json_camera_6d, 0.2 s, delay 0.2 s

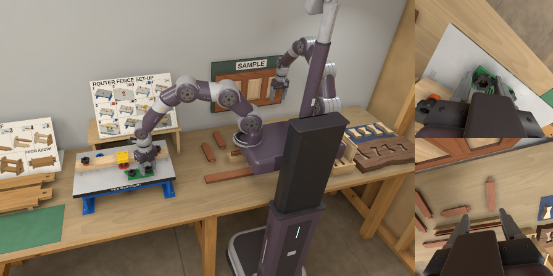R 426 -245 1859, -1 80 60, 97 -15 21, 68. L -278 147 1431, 0 81 59, -71 41 -57, 50. Base. Camera 1173, 1 -80 -60
{"right": {"position": [0.426, -0.245, 1.859], "rotation": [-0.259, -0.586, 0.768, 0.966, -0.146, 0.215], "gripper": 0.068}, "left": {"position": [-0.278, 0.147, 1.431], "rotation": [0.700, 0.423, -0.576, -0.715, 0.412, -0.565], "gripper": 0.050}, "base": [0.000, 0.000, 0.000]}

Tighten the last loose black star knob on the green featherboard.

{"right": {"position": [0.426, -0.245, 1.859], "rotation": [-0.259, -0.586, 0.768, 0.966, -0.144, 0.216], "gripper": 0.068}, "left": {"position": [-0.277, 0.147, 1.431], "rotation": [0.730, 0.402, -0.552, -0.683, 0.432, -0.589], "gripper": 0.026}, "base": [0.000, 0.000, 0.000]}
